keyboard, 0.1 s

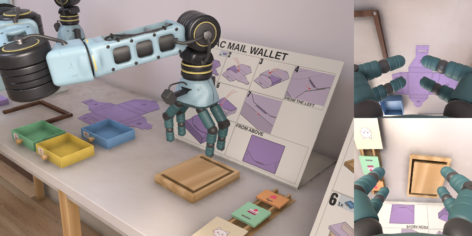R 36 378 801, -1 100 0, -76 -1 65, 84, tips 19 -50 131, 19 50 131, -19 50 131, -19 -50 131. L -343 388 1409, 0 100 0, 72 0 70, 20, tips 19 18 109, 19 -18 109, -19 -18 109, -19 18 109. Base. Camera 521, 0 38 92, 100 0 0

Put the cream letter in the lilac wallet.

R> d4 f5 s19
